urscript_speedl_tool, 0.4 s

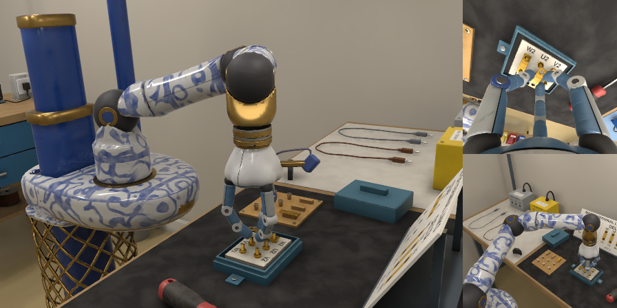R 23 343 651, 0 100 0, -56 0 -83, 15, tips 0 -18 147, 12 8 145, -12 7 146. Base. Camera 402, -2 31 95, 100 5 0

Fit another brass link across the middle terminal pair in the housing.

speedl(in_tool([-0.002, -0.001, 0.006, 0.00, 0.00, -0.05]), a=5)
rq_move(255)
set_thumb([0.000, 0.000, 0.000])
set_index([0.000, 0.000, 0.000])
set_middle([0.000, 0.000, 0.000])
set_base([0.000, 0.000, 0.000])
